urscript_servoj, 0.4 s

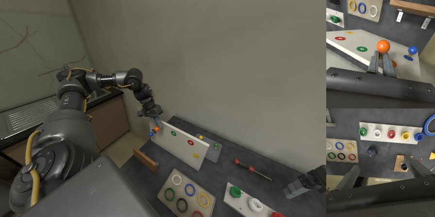R joints 135 25 -126 123 -57 27 -18, 441 -200 329, 0 0 -100, 36 -93 0, 110. L joints 110 71 -107 118 -66 20 146, 442 356 250, 7 -43 -90, -6 90 -44, 11. Torso joints 783. Base. Head 40 36. Camera 118 56 694, 62 52 -59, 64 -77 0
servoj([2.3611, 0.4442, -2.1957, 2.1505, -0.9915, 0.4673, -0.3214]) # right
rq_move(0) # right
servoj([1.9198, 1.2355, -1.8752, 2.0554, -1.1453, 0.3565, 2.5469]) # left
rq_move(229) # left
set_torso([0.783])
set_base([0.000, 0.000, 0.0000])
set_head([0.6951, 0.6339])

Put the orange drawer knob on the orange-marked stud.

servoj([1.8560, 1.2664, -1.9007, 1.9861, -1.1136, 0.3316, 2.4268]) # left
rq_move(255) # left
set_base([0.000, 0.000, 0.0003])
